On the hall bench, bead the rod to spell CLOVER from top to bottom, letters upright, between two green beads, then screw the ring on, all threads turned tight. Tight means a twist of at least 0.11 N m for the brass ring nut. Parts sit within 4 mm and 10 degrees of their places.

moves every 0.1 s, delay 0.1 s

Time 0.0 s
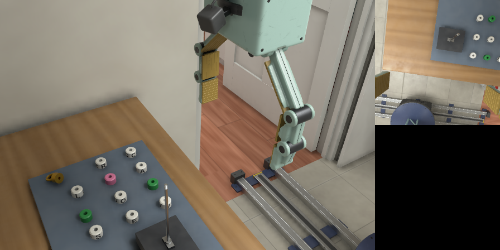C537 R524594375500600500450500586176e607429400

hold
R500502500
R500507500e500507500
R500515500e501515500
R501522500e500521500
R500526500e498523499
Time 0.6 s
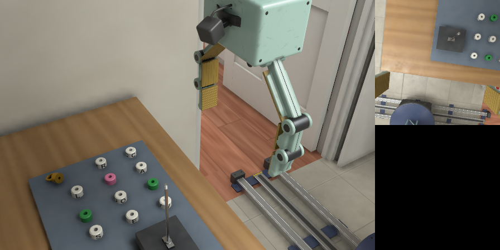C537 R525600375500600500450500586176e606434400

R500525500e498523499
R500522500e500521500
R500519500e501520500
R500520500e500520500
R500521500e500520500
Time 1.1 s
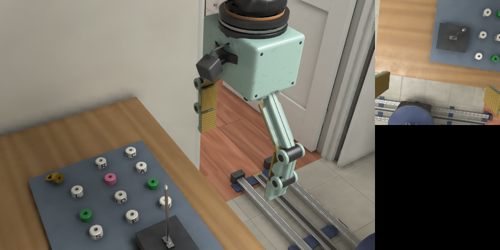C537 R525611375500600500450500586176e606444400

R500520500e500520500
R500518500e501520500
R500519500e501520500
R500517500e502519500
R500512500e503515501
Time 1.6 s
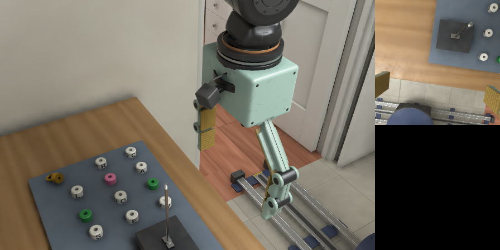C537 R525622375500600500450500586176e606455400

hold
hold
hold
hold
hold
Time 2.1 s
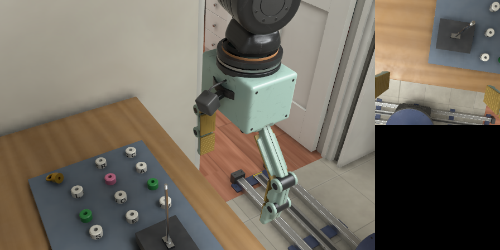C537 R525624375500600500450500586176e607459400

R496507511500510500460
R491514523500520500460
R485519532500528500460
R481520534500532500460
R476522533500533500460
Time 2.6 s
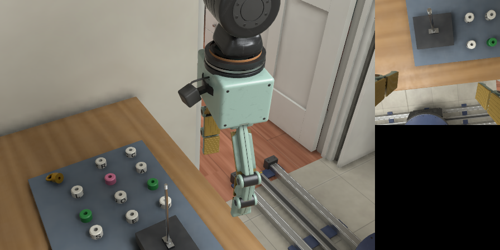C537 R519631387501600500486500599138e600463406

R472522530500533501460
R468520527501533501460
R465519525501533501460
R462520524501533501460
R462520524501533502462
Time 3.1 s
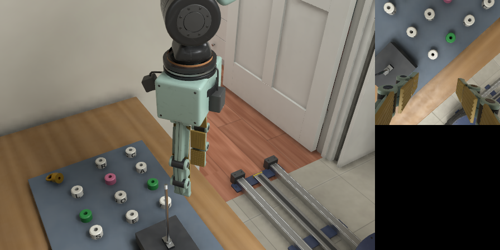C537 R504641400502600499542500591073e588473413

R462519523501533502500
R464518522501532502500
R469516518501526502500
R477512513501519502500
R487506507501510502500
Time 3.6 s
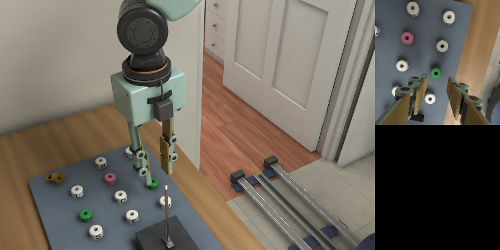C537 R484651412502600500586499551042e573491420

hold
R500499499500500502500
hold
R500500500
R500502500
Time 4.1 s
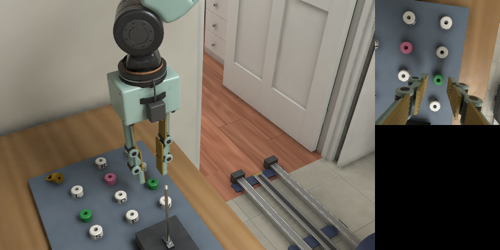C537 R483651413500600500587500549042e573491420

R501510500
R501518500
R501521500
R501517500
R501509500
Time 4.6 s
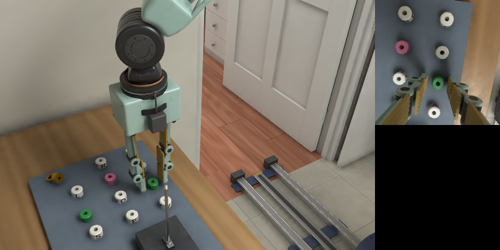C537 R484659413501600500587500549042e571494420

hold
R500500500
R500500500500500500460
R500501500500500500460
R500500500500500500460
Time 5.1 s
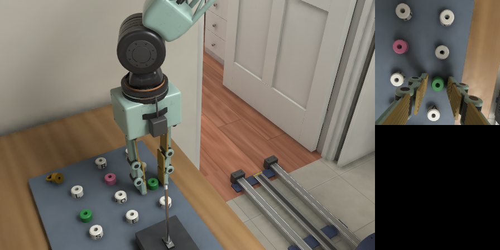C537 R484660413500600500587500549036e570496420

R500500500500500500464
hold
hold
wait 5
R500486500
R501471498
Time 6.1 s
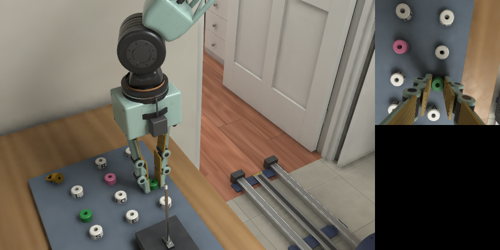C537 R484660413500600500587500549025e570495420

R502457493
R502453487
R504451479501500499500
R506453473
R506456470
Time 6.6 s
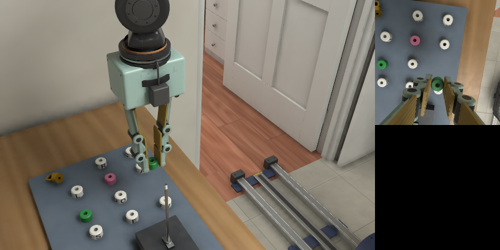C537 R485634404499600500587501549025e581480416

R506457468
R506457467
R507459466
R508467462
R508478459
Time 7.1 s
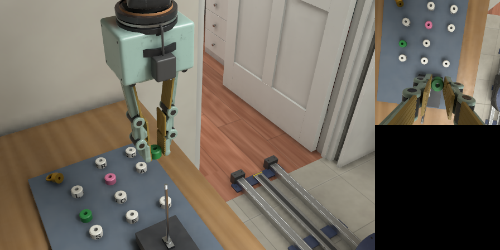C537 R489613388499600501587500549025e590472409

R507492463
R505501472
R502503485
hold
hold
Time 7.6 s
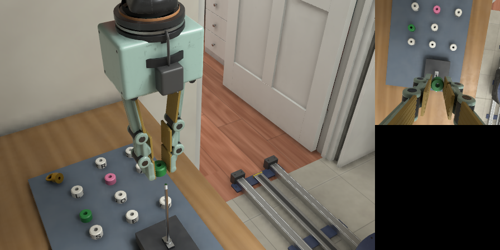C537 R491610373500600501587499549025e593471400

hold
hold
R506501492
R510502484
R509503486
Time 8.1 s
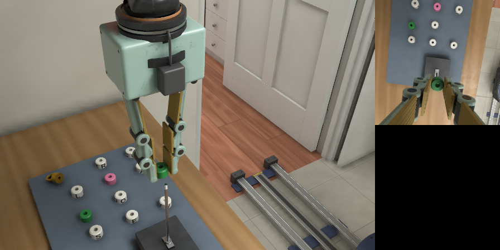C537 R493610370500600500587500549025e594470399

R504504493
R501507498
R500509500
R499512500
R500514500
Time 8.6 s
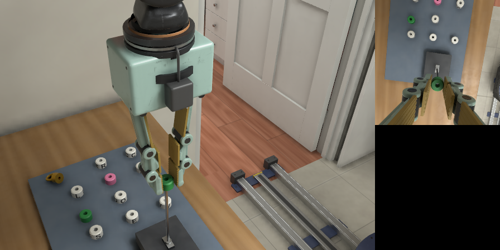C537 R495614369500600500587500549025e593471398

R500522500
R500530500
R500541500
R500548500
R500550500
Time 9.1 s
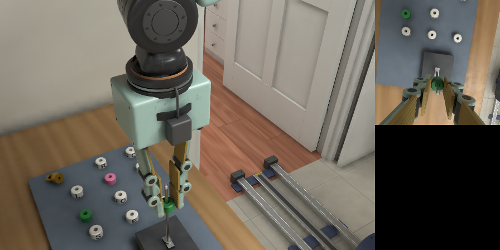C537 R494633368501600500587499549025e586480396

R500547500
R500538500
R500527500
R501513500
hold
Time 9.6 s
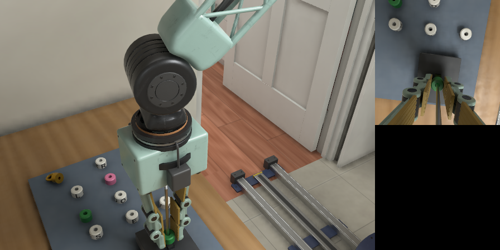C537 R495651368500600500587500549025e580489394

R500500500
hold
R500500501500500500516
hold
hold
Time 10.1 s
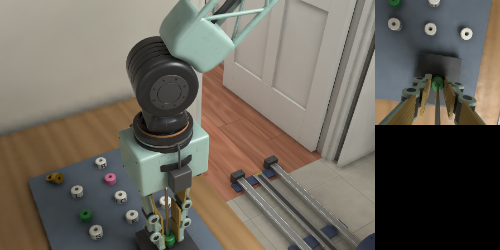C537 R495651369500600500587500549033e580488394

hold
hold
hold
R494495510
R487490521
R480488533500499500500
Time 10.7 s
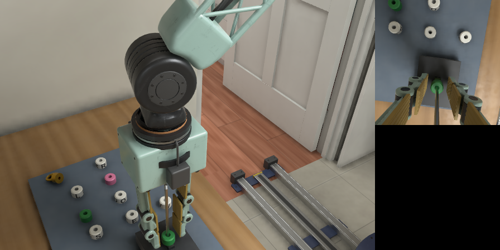C537 R492649373500600500587500549041e579488397

R475490538500498500500
R471494542500497500500
R469497542500496500500
R469499541500496500500
R469500542500496501500
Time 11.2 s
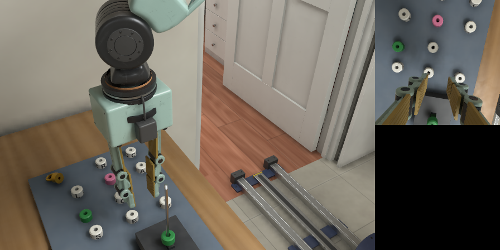C537 R477645395501600499584499554041e572494410

R469499542501496501500
R469500542501496501500
R468500541501496502500
R469501542501496502500
R471504540501496501500
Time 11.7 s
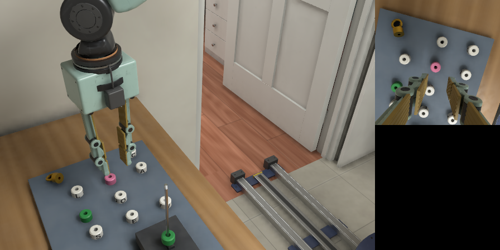C537 R460645418501600499580500561041e564505424

R473511536501497501500
R479515527
R486515517
R494510508501500502500
hold
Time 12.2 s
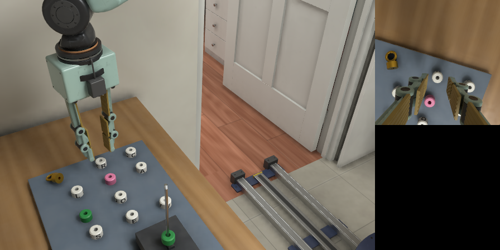C537 R451651431501600500578499563041e557518431

hold
hold
R500510499
R499519499
R499524500
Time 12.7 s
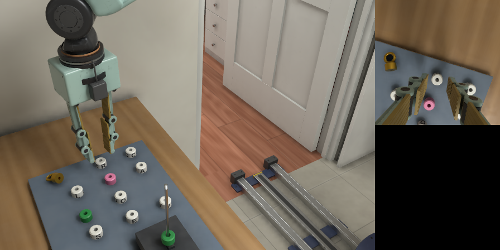C537 R451655430500600500578500563041e557519431

R500519500
R500509500
hold
hold
R500500500500500500460
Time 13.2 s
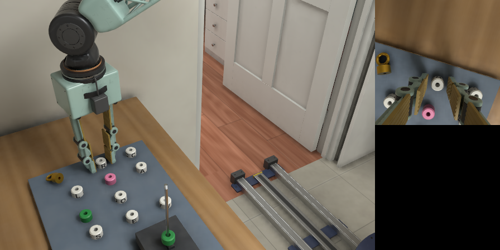C537 R451660430500600500578500563041e556522431

hold
hold
hold
hold
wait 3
R501485499
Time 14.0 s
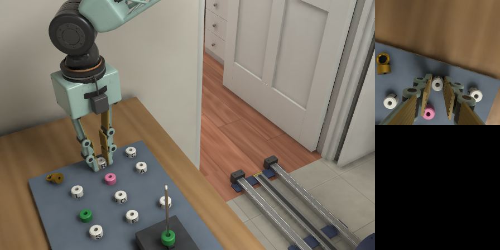C537 R451660430500600500578500563025e556522431

R502470497
R508457490
R513456481500501500500
R520459471500503499500
R525465464500504499500
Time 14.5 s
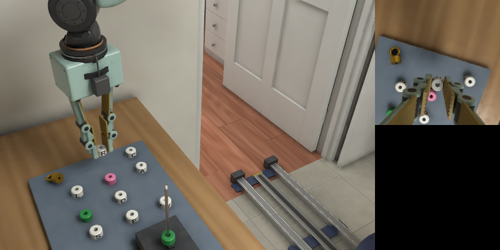C537 R455642425498600500579501562025e564505427

R528472461500503498500
R529472460500503498500
R528471460500504498500
R528472460499504498500
R528472460499503498500
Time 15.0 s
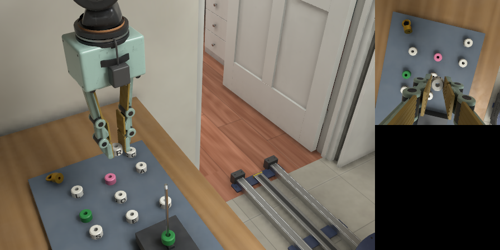C537 R470626404498600501583501556025e577486415

R528472460499503498500
R529472460499503498500
R529474460500503498500
R529480458500503498500
R528489458499502498500
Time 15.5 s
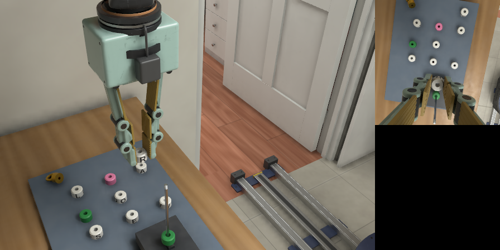C537 R485611382498600501586501551025e590473404

R524497466499501498500
R518502476
R509504487
hold
hold
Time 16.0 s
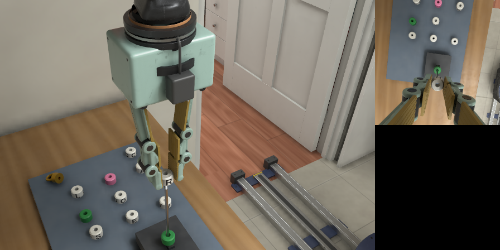C537 R495610368499600501587500550025e595470398

R499500500
hold
hold
R500505500
R500510500
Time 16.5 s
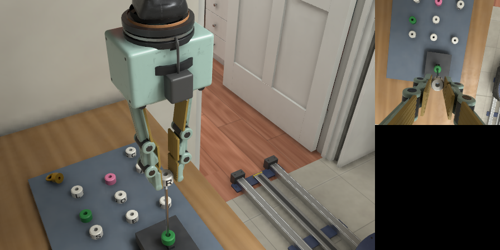C537 R494610368500600500587500550025e594470398

R500513500
R500513500
R500517500
R500525500
R500535500
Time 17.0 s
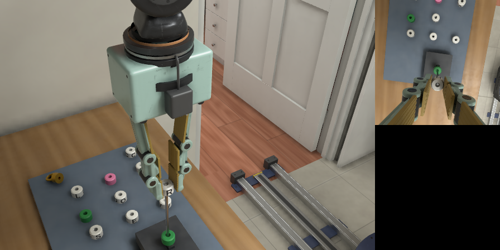C537 R495617368500600500587500550025e592473397

R500543500
R500546500
R500544500
R500535500
R500525500
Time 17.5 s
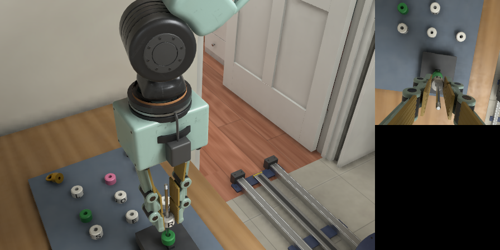C537 R494639368501600500587499550025e584483395

R500511500
R500503500
hold
hold
R500500500500500500516
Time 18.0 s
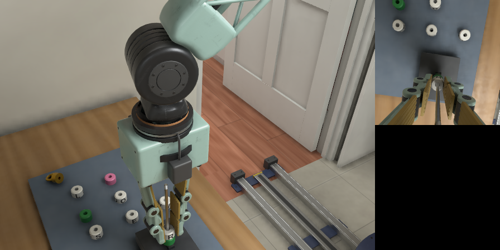C537 R494646368500600500587500550025e581486394

hold
hold
hold
hold
hold
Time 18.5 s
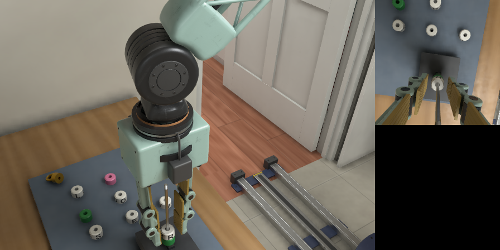C537 R494646368500600500587500550041e581486394

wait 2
R494500511
R487499522
R478499530
R471499532500501500500
R467503530
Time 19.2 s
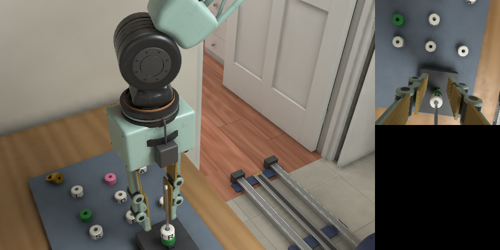C537 R486646380500600500587500549041e577489401

R468507525
R475513517
R483515511
R492510506
hold
